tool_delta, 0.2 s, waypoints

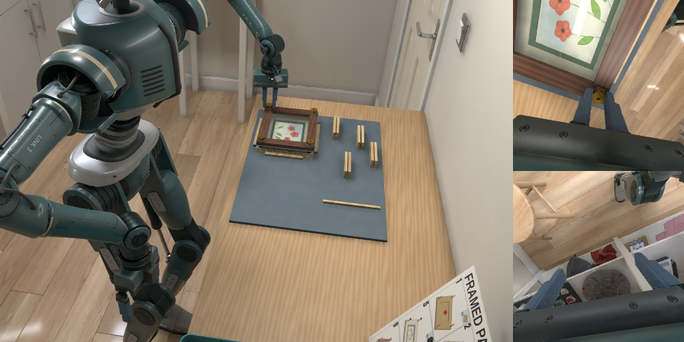R -225 987 791, 0 100 -1, 35 1 94, 110. L 77 937 1575, 0 100 -1, -100 0 -1, 20. Base. Camera 1003, 2 61 79, 100 -4 0

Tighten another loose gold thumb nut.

R500500500 L500500500500500499510 B500500500
